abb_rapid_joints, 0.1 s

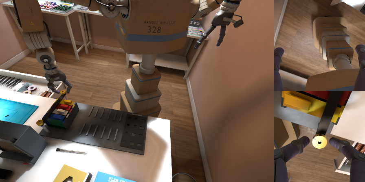R joints 7 112 -76 113 -19 0 -160, 89 -584 122, 0 0 -100, -25 -97 0, 35, tips 0 -26 146, 0 26 147. L joints 143 20 -103 119 -69 45 -78, 281 144 438, 0 0 -100, 0 -100 0, 126, tips 0 75 146, 0 -74 147. Torso joints 570. Base. Camera 682 -431 689, -61 33 -72, 38 92 11
T_ROB_R: MoveAbsJ [7.3,111.8,-76.3,113.1,-19.5,-0.1,-160.2], vmax, fine, tool0;
T_ROB_R: g_MoveTo 35.1;
T_ROB_R: Set_thumb [0.0,-26.0,145.8];
T_ROB_R: Set_index [0.0,25.7,146.7];
T_ROB_L: MoveAbsJ [142.9,19.6,-103.2,119.1,-68.6,45.3,-77.6], vmax, fine, tool0;
T_ROB_L: g_MoveTo 126.1;
T_ROB_L: Set_thumb [0.0,74.6,146.0];
T_ROB_L: Set_index [0.0,-74.0,146.6];
Set_torso [570.4];
Set_base [0.0,0.0,0.0];

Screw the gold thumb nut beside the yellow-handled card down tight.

T_ROB_R: MoveAbsJ [7.6,111.8,-76.2,113.1,-19.9,0.0,-157.7], vmax, fine, tool0;
T_ROB_R: g_MoveTo 26.3;
T_ROB_R: Set_thumb [0.0,-22.0,145.8];
T_ROB_R: Set_index [0.0,20.7,146.7];
Set_base [0.1,0.0,0.0];
